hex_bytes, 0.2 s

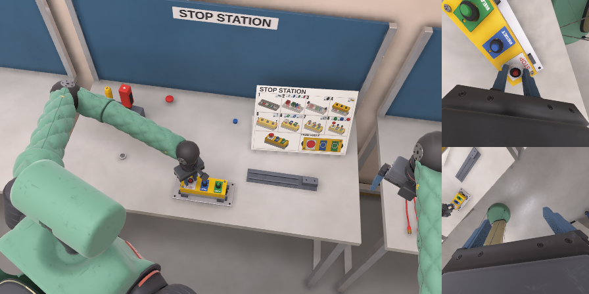R 441 877 424, 0 100 0, 80 0 -59, 110. L -100 1443 775, 0 100 0, -83 0 -56, 30. Base. Camera 1525, 1 84 54, 100 -2 0

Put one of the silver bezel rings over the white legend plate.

8008008008008008000007F98068068087FBBD8D33800800800
